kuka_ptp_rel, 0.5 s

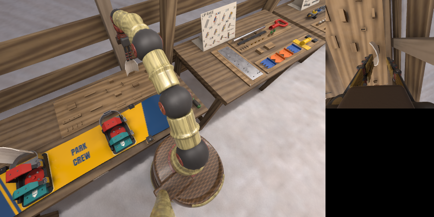R joints 8 45 14 49 0 65 -90, 839 -118 195, 12 -2 -99, 98 -14 12, 42. Torso joints 220. Base. Camera 33 152 865, 38 -28 -88, -59 -81 0

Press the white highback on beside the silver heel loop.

PTP_REL {A1 -0.12, A2 5.40, A3 -1.05, A4 -3.60, A5 0.23, A6 2.04, A7 -2.78}
